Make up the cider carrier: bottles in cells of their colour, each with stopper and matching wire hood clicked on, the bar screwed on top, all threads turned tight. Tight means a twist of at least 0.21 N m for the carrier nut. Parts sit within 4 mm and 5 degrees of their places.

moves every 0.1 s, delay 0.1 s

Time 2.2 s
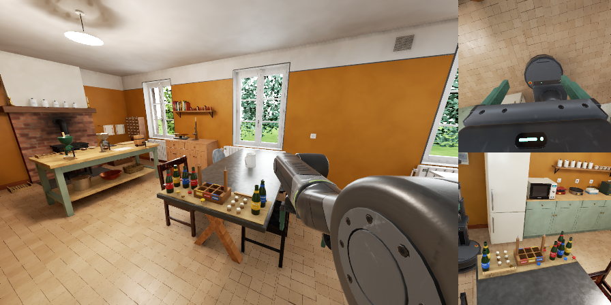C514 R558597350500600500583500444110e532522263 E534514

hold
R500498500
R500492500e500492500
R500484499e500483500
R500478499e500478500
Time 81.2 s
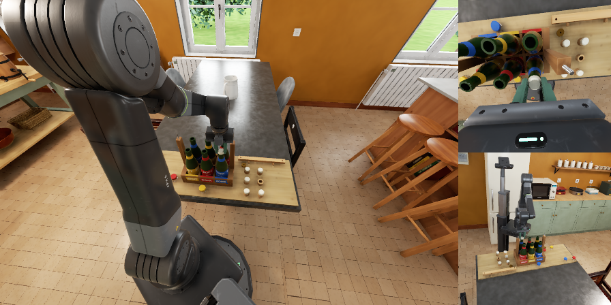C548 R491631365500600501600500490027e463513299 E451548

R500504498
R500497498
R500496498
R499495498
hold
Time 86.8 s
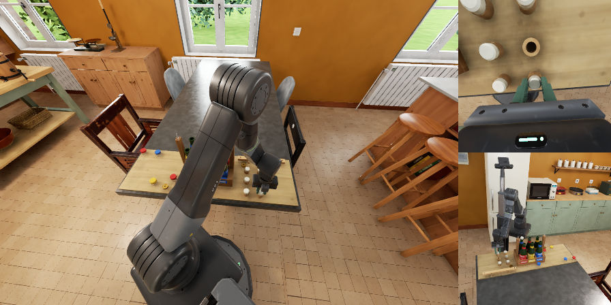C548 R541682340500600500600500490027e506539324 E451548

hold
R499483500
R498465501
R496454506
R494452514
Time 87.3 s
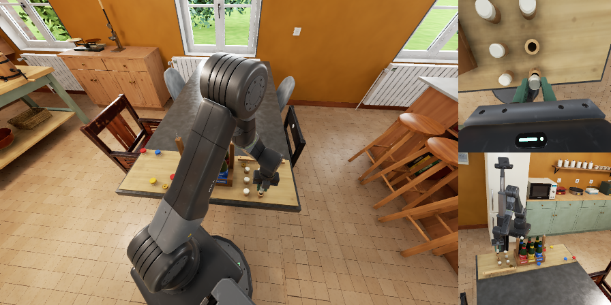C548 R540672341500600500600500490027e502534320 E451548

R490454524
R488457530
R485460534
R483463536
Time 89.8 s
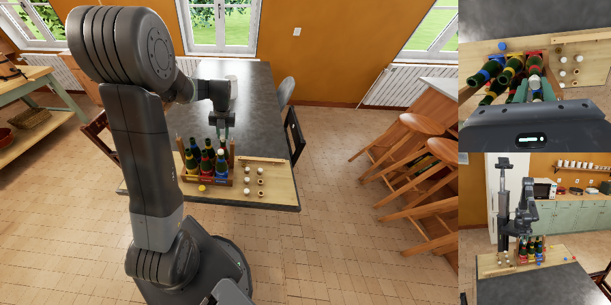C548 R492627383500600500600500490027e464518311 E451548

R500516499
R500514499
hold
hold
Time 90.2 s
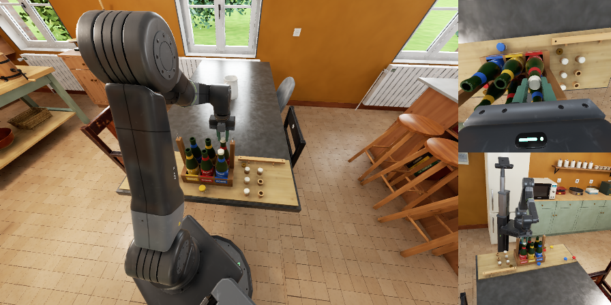C548 R493630384500600501600500490027e465519314 E451548

R500504498
R500497498
R500495498
hold
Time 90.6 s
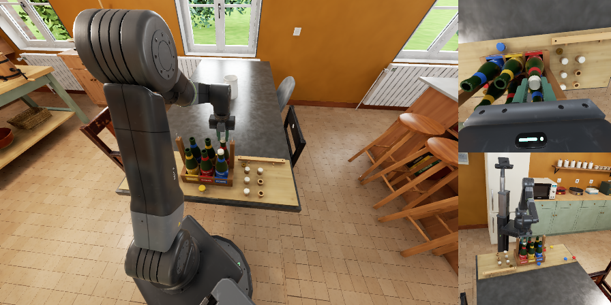C548 R492630383500600500600500490027e465519312 E451548

R499495499
hold
hold
hold
R500499499
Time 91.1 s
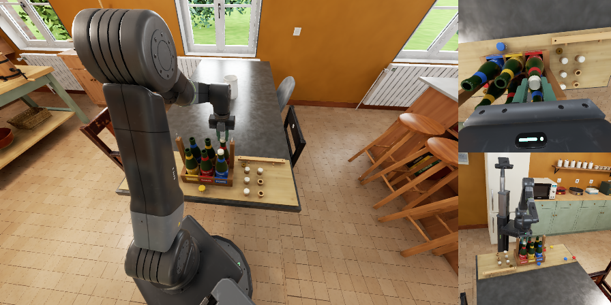C548 R492630383500600500600500490027e464518312 E451548

R500501499500500500521
hold
hold
hold
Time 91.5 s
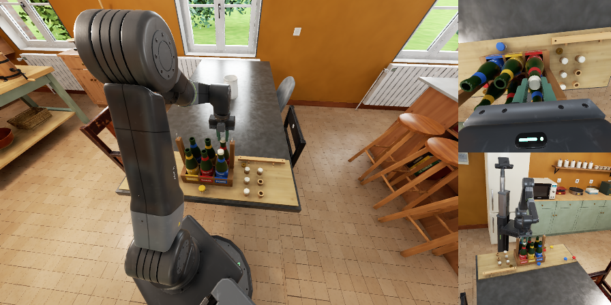C548 R492630383500600500600500490027e465519312 E451548

hold
hold
hold
hold
R501487499
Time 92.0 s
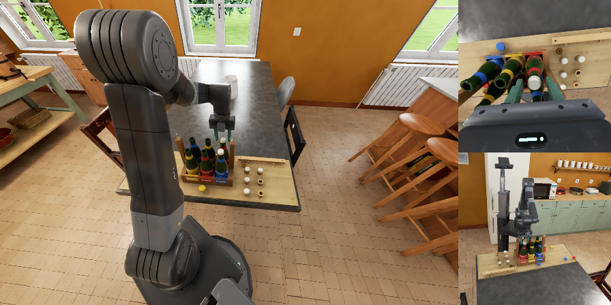C548 R492630383500600500600500490048e465519312 E451548

R506476499
R518476499
R530484500
R540495500
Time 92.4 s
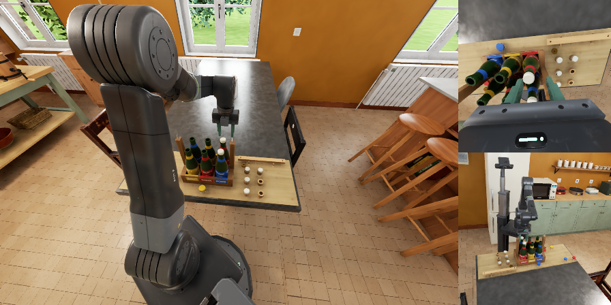C548 R498622384500600500600500490048e466517310 E451548

R546505499
R545517497
R540527494
R535534493
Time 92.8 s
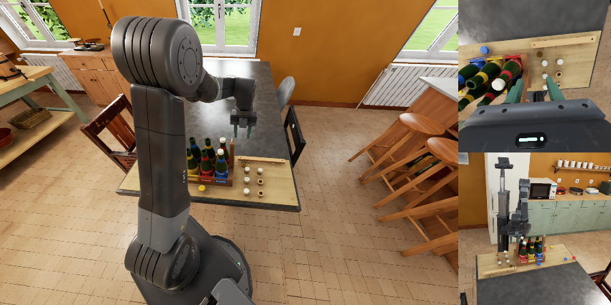C548 R517626383499600500600501490048e474521314 E451548

R532538492
R529540491
R527541490
R526541490
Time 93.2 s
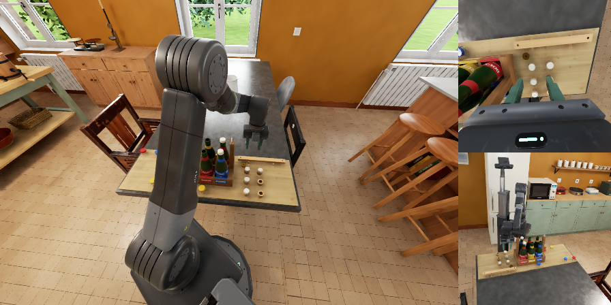C548 R533646379499600500600501490048e486530323 E451548

R526542490
R523544490
R518544491
R510537494
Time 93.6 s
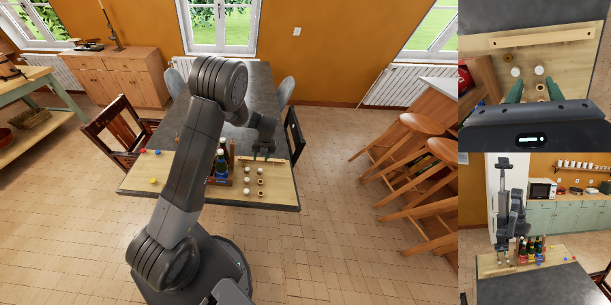C548 R542663376499600500600501490048e494537329 E451548

R505527497
R501514498
R500504499
hold
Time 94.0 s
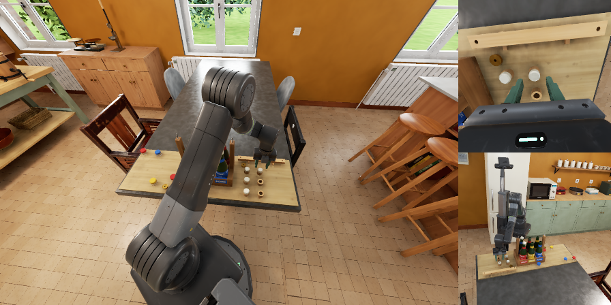C548 R544673374500600500600500490048e500544334 E451548

R499499500
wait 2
R499509500
R498518501
R499520501
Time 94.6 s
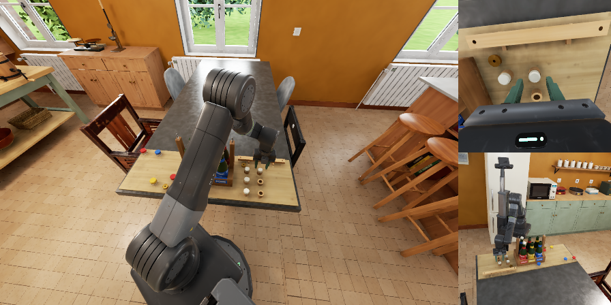C548 R544676375500600500600500490048e500545334 E451548

R499516500
R499509499
hold
hold
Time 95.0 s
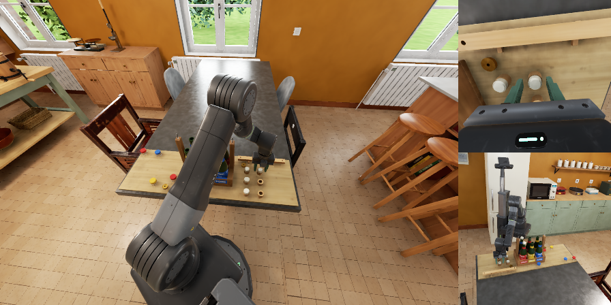C548 R544682375500600500600500490048e502550337 E451548

R500499500500500500466
hold
hold
R499499499
hold
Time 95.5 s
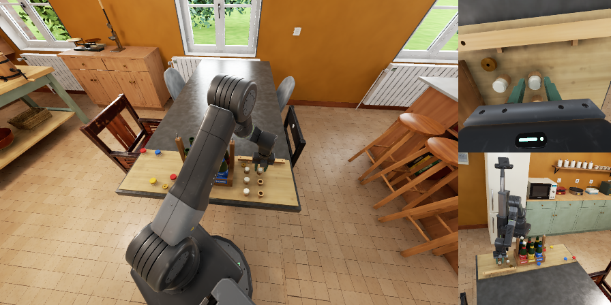C548 R544682375500600500600500490029e502550337 E451548

hold
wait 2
R499484499
R498468500
R494458503
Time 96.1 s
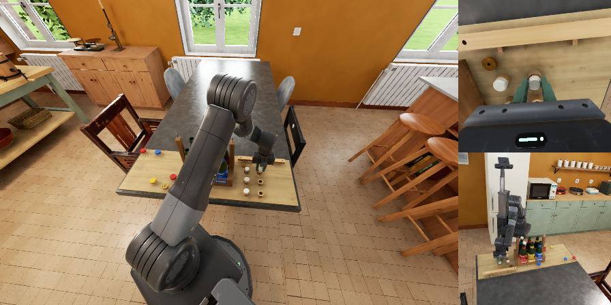C548 R544679375500600500600500490027e501548336 E451548

R489455506
R481455510
R474459514
R470463517
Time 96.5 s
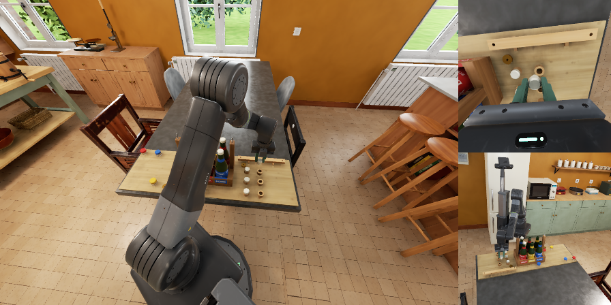C548 R538658379500600500600500490027e490535328 E451548

R467466519
R465468518
R464468517
R464468516
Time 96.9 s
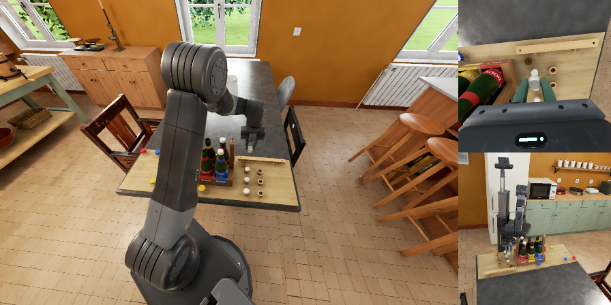C548 R526645386500600500600500490027e482530326 E451548

R463468515
R463469514
R462470512
R459471508
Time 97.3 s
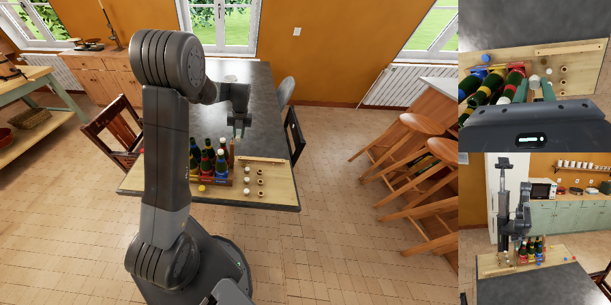C548 R510631393500600500600500490027e473525322 E451548

R457473503
R456478495
R455483488
R457490482
